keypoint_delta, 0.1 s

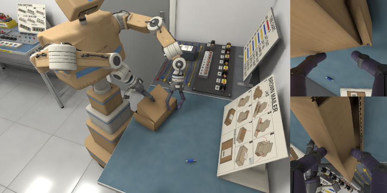R -28 681 705, 53 85 7, -55 27 79, 43, tips 0 -29 146, 0 30 147. L 102 733 675, -13 88 -45, 86 33 39, 45, tips 0 32 146, 0 -31 147. Base. Camera 1643, -5 69 73, 100 8 0

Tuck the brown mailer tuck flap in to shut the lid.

R496511504494502507509496486t500500500i500495500 L500500500504502502496499498t500500500i500499500 B500500500
